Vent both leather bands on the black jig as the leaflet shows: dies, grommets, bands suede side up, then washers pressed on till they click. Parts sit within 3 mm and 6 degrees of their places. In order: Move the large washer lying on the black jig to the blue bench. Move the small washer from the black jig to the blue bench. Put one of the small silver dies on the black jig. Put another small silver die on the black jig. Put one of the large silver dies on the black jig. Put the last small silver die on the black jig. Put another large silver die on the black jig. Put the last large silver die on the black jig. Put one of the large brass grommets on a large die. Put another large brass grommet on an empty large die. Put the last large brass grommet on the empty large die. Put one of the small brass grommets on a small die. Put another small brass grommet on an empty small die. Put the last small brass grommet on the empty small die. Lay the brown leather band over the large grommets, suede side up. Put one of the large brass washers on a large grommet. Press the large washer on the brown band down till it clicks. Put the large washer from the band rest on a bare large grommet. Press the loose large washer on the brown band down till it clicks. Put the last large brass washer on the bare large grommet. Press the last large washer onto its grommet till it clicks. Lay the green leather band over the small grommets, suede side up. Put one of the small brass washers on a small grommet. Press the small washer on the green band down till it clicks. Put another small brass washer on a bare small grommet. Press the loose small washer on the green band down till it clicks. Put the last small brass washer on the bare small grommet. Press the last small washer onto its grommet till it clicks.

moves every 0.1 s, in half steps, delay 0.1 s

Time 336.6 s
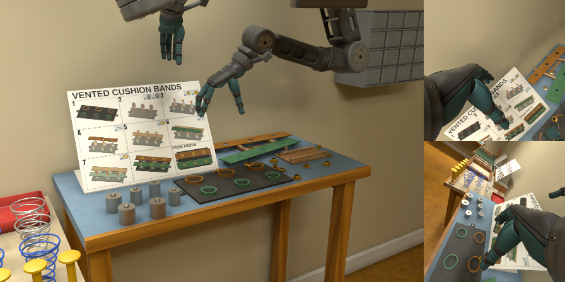C518 R509575535500600500402500481096t515488623i521606624m504606625r487607622e611543583 L475540560500600500520500402096t515512623i521394624m504394625r487393622e471496443

B514516411
B512517412
B511518413
B509517415
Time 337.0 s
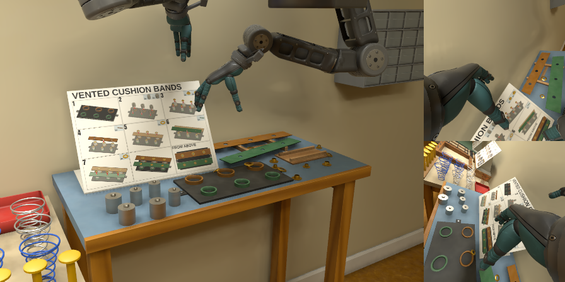C518 R508575546500600500400500507096t515488623i521606624m504606625r487607622e618543567 L481540578500600500495500400096t515512623i521394624m504394625r487393622e448496467

B508517417
B507516421
B505516424
B504515427
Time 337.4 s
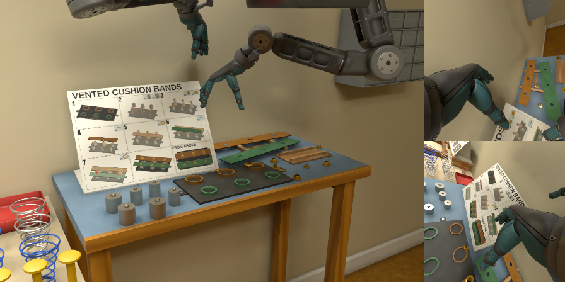C518 R510575555500600500405500530096t515488623i521606624m504606625r487607622e623543549 L492540592500600500471500404096t515512623i521394624m504394625r487393622e433496492

B503514431
B502513436
B501511441
B501510446
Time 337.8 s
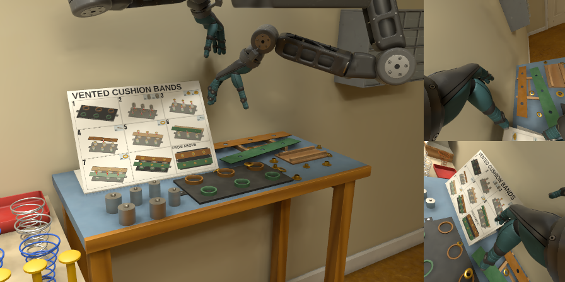C518 R515575560500600500412500548096t515488623i521606624m504606625r487607622e624543532 L505540600500600500453500412096t515512623i521394624m504394625r487393622e427496515

B500509451
B500508457
B500506463
B499505469
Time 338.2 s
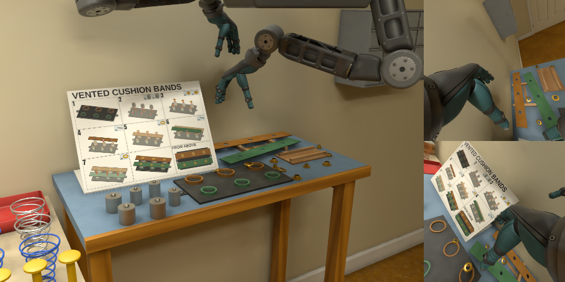C518 R520575563500600500420500559096t515488623i521606624m504606625r487607622e624543519 L515540604500600500442500419096t515512623i521394624m504394625r487393622e426496531

B499504475
B500503481
B500502488
hold
